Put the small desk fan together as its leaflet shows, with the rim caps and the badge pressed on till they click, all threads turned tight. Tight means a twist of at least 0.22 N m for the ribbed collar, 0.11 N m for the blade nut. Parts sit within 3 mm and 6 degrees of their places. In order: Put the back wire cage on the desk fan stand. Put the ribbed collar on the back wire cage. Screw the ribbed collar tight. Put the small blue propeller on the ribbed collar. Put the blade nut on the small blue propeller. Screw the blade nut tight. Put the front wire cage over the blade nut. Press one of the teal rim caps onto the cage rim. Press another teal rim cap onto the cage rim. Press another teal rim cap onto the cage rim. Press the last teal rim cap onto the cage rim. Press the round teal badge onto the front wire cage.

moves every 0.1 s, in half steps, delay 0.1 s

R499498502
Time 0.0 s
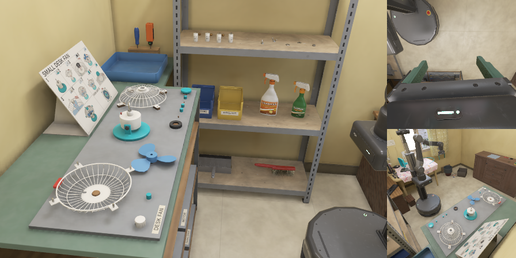C530 R687614430500600500499500400110e702522515

B502501500
R499500502 B507502500
B515505500
B523508500
B531510501
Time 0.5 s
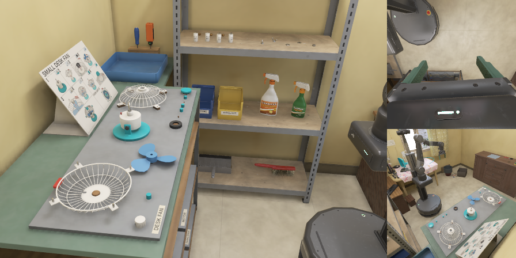C530 R683614429500600500499500400110e699522514

B537512501
B543514501
B549516500
B555518500
B559519501
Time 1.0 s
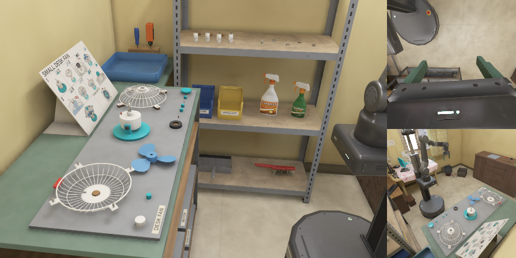C530 R661614421500600500499500400110e678522508

B562520501
B565521501
B568522501
B569523501
B569523501
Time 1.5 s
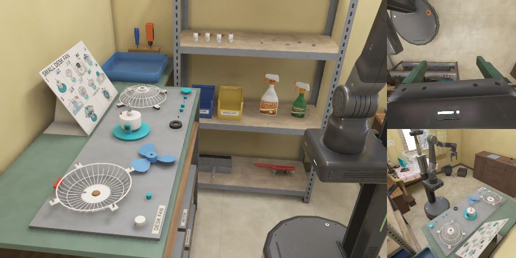C530 R623614409500600500500500400110e637522495

B569523501
B568522501
B565521501
B562520501
B558519500
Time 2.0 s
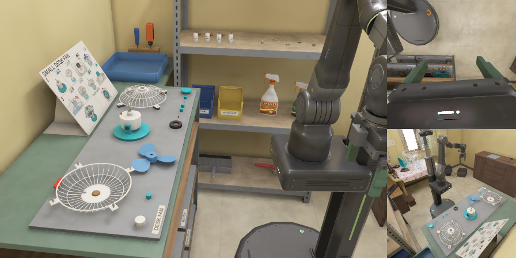C530 R588614398500600500500500400110e602522483

B553518500
B548516501
B542514501
B536512500
B529509500
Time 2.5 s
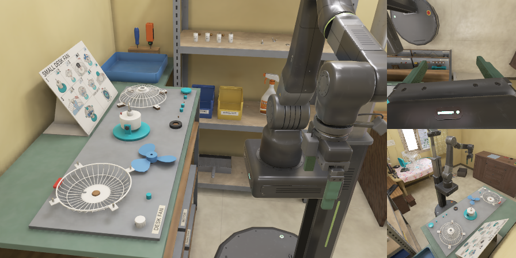C530 R565614390500600500500500400110e581522476

B522507500
B514505500
B507502500
hold
hold
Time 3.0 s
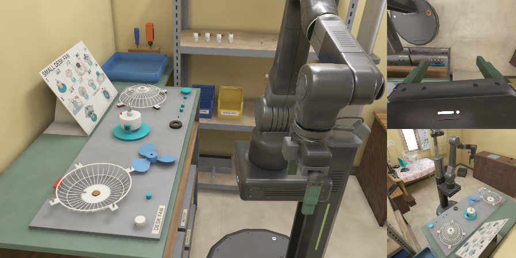C530 R556614387500600500500500400110e570522473

hold
hold
hold
hold
R475502513
R448508526500498500500
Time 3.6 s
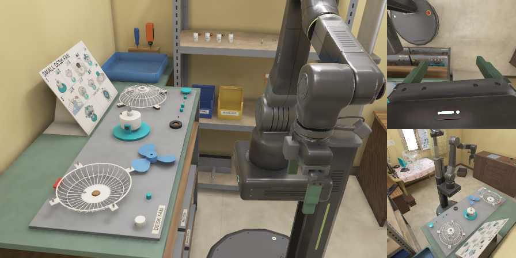C530 R556614388500600500500500400110e570522473

R419514538500492500500
R403520544500484500500
R395526549500478500500
R390528549500476500500
R390528551499472502500
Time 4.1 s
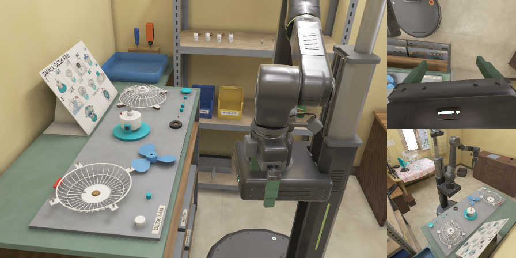C530 R533620398501600500513500401110e564522476

R390528551499470502500
R390528551499468502500
R390528549501468503500
R390528549501466503500
R390528551502464501460
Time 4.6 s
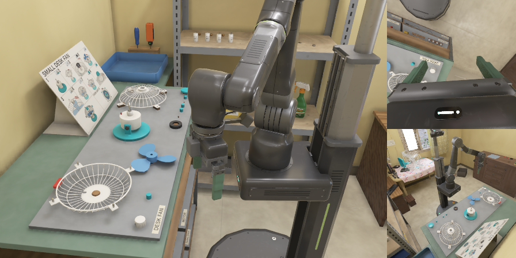C530 R504627411500600500540500408110e554523473

R390530551500462500460
R390530549499462502460
R390530549499462502500
R390530549501464503460
R390530549501464503463
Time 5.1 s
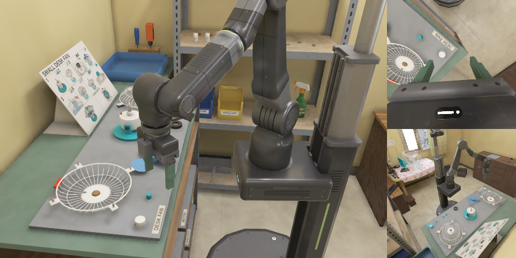C530 R475636424501600500569499427061e538529468

R390528549499462502500
R390530549499462502500
R392530550501464503500
R392530550501466503500
R392530550499468502500
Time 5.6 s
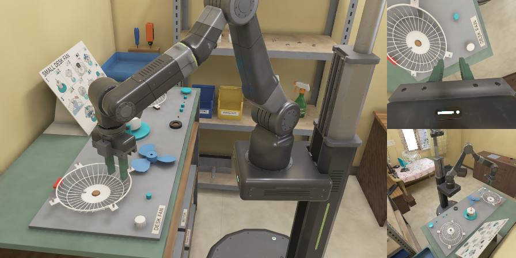C530 R449643436500600500587500451034e522536466

R392532550500468500500
R392532550502470501500
R395532549501472503500
R397530548499476502500
R403530544499480502500
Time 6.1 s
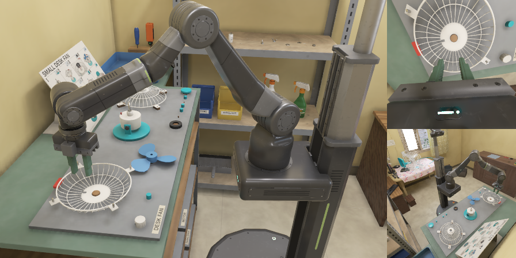C530 R417653450501600500598499480034e496554468

R414530540499486502500
R435524531499492502500
R456518523
R480510511
hold
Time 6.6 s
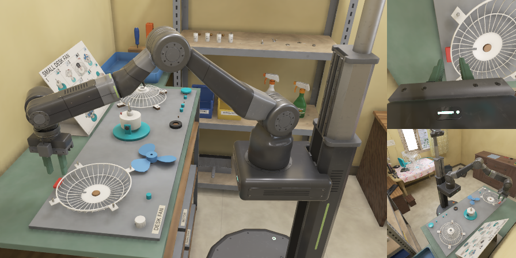C530 R399659458501600500599499489034e485566470

hold
hold
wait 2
R501496503
hold
hold
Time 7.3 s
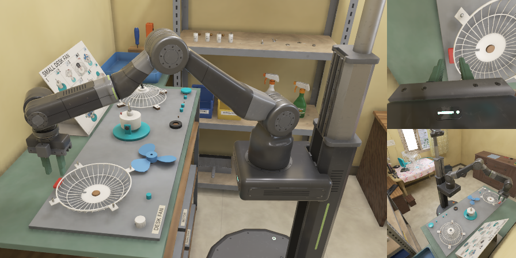C530 R398660459500600500599500489034e484567471

hold
R503518499
R503540499
R503550499
R502542501
R504524502
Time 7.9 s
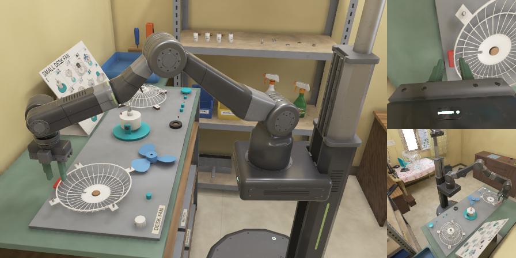C530 R398668458500600500599500489034e482571470

hold
R502498501
R502498501500500500466
hold
hold
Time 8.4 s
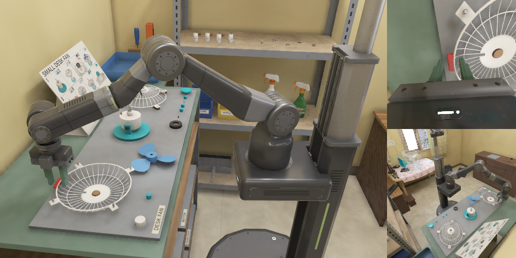C530 R398670458500600500599500489034e482571470

hold
hold
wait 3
R501476503
R503452508500500500500
R507432531501500498500
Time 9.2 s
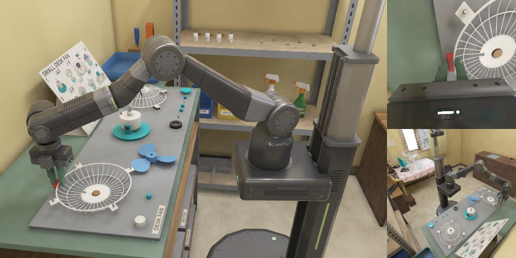C530 R398667458500600500599500489017e483569470

R512428555500500496500
R514432575498500495500
R516440587499498493500
R515446593
R516452596
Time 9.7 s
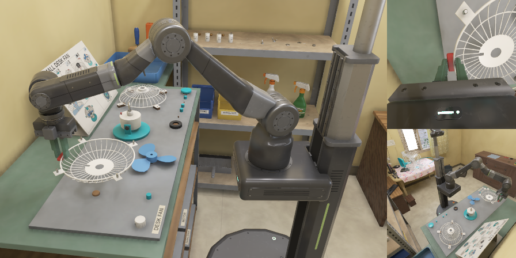C530 R401652473503600499599497489017e486561479

R518456597
R515460598
R515462599
R515466599
R515466599
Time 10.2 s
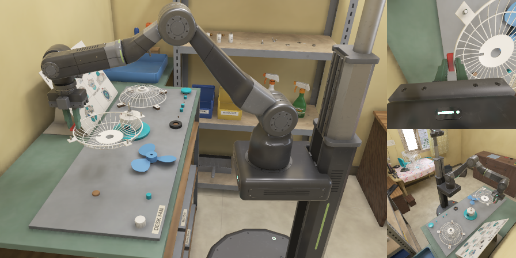C530 R405640502504600499599496490017e491553494

R516468602
R516470602
R516472602
R514476601
R514480601
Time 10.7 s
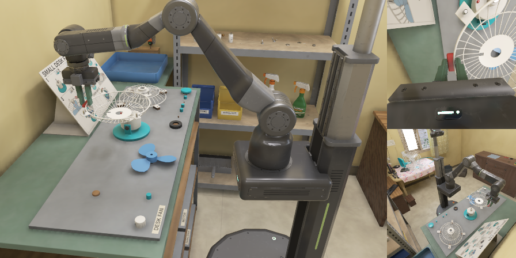C530 R409632529504600499599496490017e493551507

R515486599
R513494592
R511506567
R507514540
R504510517
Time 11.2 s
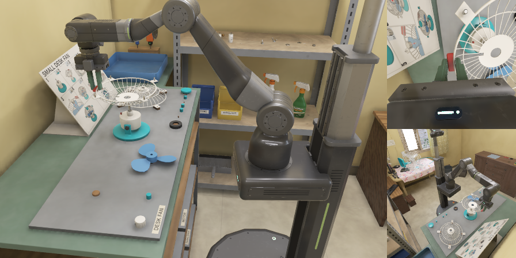C530 R411631550504600499599496490017e493553516

hold
hold
hold
hold
R503498497499500497500
hold
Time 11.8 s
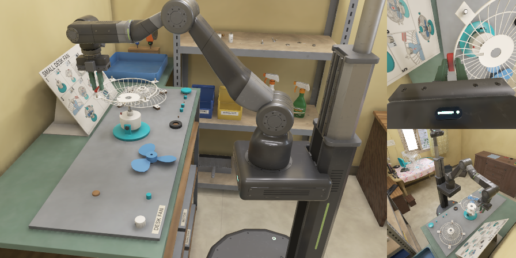C530 R411632553504600499599496490017e492554517

R502498496
hold
hold
hold
R503514497502500501500
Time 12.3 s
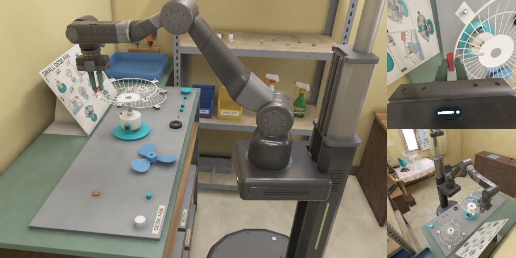C530 R411632552505600499599495490017e492554517

R505532498
R503544497
R503548499
R503544499
R503534499
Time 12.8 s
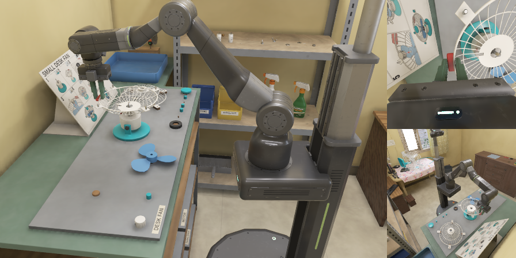C530 R412643552505600500599495490017e491556517

R503524499
R503520497
R503518497
R503516499
hold
